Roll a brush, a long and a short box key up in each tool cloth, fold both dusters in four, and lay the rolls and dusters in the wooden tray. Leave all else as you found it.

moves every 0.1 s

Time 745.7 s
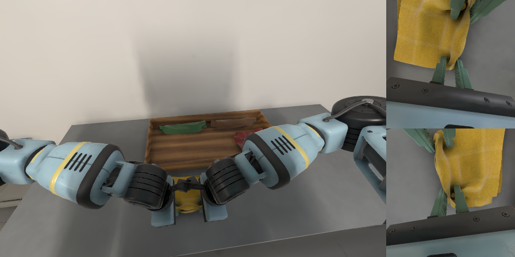C545 R508626290481598508488489599014e589553308 L486626288516598510513508401016e402556286 E493545

R500503500499500499496
R501503500500500499496 L500504499500500500496
R501503500500500500500
R501503500499500500497 L499503499499500500497
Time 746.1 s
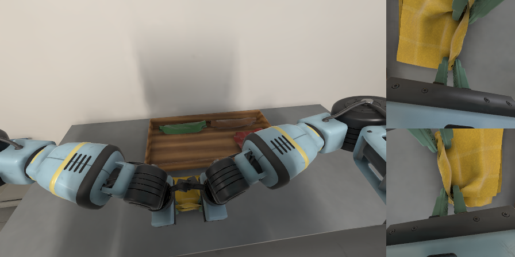C545 R508626290481598508488489599010e589553308 L486626288517598511513509401010e402556286 E493545

hold
R501503501500500500497 L500504499499500500497
hold
hold
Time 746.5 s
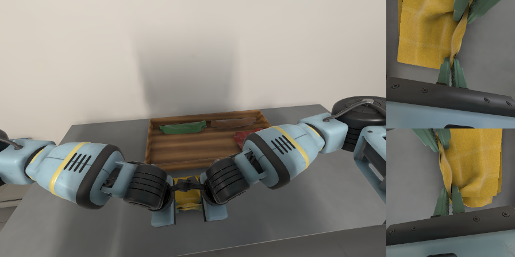C545 R507626290480598508487489599008e590553308 L486626288517598511513509401006e402556286 E493545

R501500501 L499500500
R501496502500500499500 L499497501500500501497
R501492503501500499497 L499492503501500501500
R501488504 L499486503502500501500
